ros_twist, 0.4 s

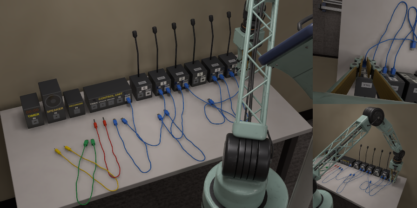R -406 -693 63, 2 2 -100, 100 1 2, 14. Base. Camera 625 729 1317, -28 -70 -65, -93 37 0

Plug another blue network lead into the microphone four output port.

twist: {linear: {x: -0.005, y: -0.008, z: -0.021}, angular: {x: 0.00, y: 0.00, z: 0.00}}
gripper: {position: 0.000}
cmd_vel: {linear: {x: 0.000, y: 0.000}, angular: {z: 0.000}}
